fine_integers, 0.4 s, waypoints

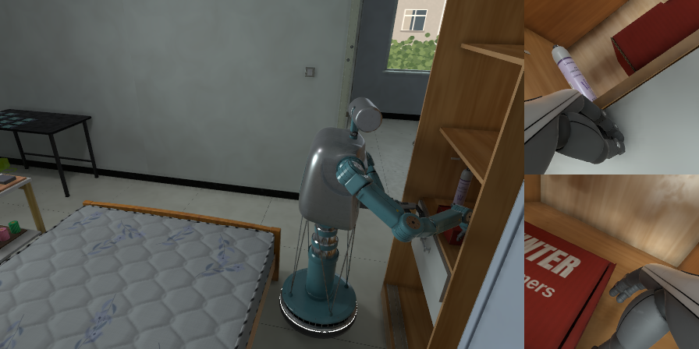R 644 -148 198, 0 35 -94, 100 0 0, 83, tips 15 -2 124, 21 95 125, 4 96 126. L 506 184 81, 67 -12 -74, -75 -11 -66, 0, tips 15 -43 124, 21 -54 125, 4 -48 124. Base. Camera -20 -1565 1118, -19 88 -44, 98 22 1
64433,-14751,19812,-20331,-20259,-3687,8276,1482,-214,12414,2082,9538,12530,392,9587,12560,50614,18365,8105,-19045,17816,-8530,0,1524,-4287,12423,2088,-5364,12497,420,-4814,12406,0,0,0

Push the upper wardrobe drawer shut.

64448,-14753,19796,-20331,-20258,-3685,8277,1491,-203,12417,2061,9619,12598,397,9593,12554,51409,18397,8118,-19038,17826,-8518,0,1518,-4653,12307,2053,-5166,12447,422,-4831,12485,-19,5,3
